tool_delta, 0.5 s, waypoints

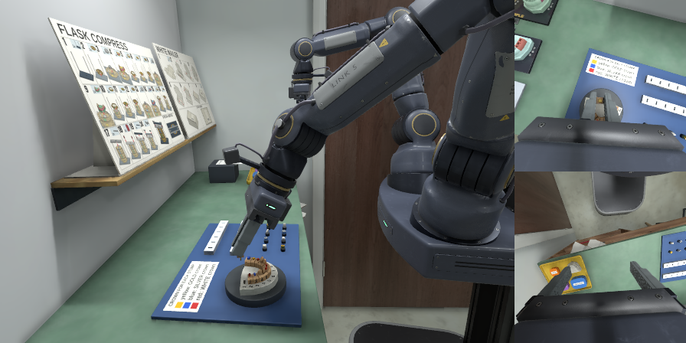R 150 109 1000, 0 100 0, -23 0 -97, 110. L -46 266 465, -50 87 -5, -9 0 100, 14. Camera 368, -1 27 96, 100 5 0

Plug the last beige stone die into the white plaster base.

R499500500500500500500 L482486526495500509486
